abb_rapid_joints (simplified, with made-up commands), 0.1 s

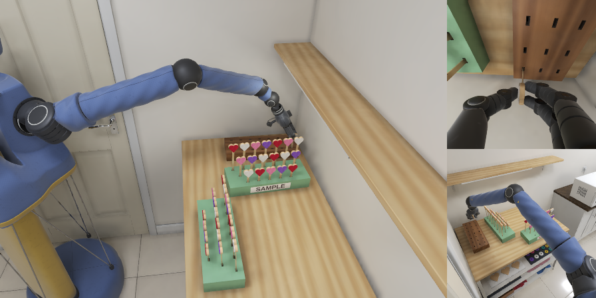R joints -59 131 10 56 -37 16 74, 876 -1000 135, 28 -43 -86, 84 55 0, 8, tips 0 -16 176, 15 14 178, -15 14 177. Torso joints 698. Base. Camera -531 -1324 1119, 70 37 -61, 47 -88 0
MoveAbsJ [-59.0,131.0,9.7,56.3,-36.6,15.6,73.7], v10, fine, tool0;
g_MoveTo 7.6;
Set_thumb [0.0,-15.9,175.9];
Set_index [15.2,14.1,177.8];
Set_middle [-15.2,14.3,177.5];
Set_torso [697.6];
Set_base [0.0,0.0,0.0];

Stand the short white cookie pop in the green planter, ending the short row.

MoveAbsJ [-57.7,131.2,9.3,56.4,-37.5,16.2,73.2], v100, fine, tool0;
g_MoveTo 0.0;
Set_thumb [0.0,-8.8,172.9];
Set_index [15.2,8.5,175.3];
Set_middle [-15.2,9.1,175.4];
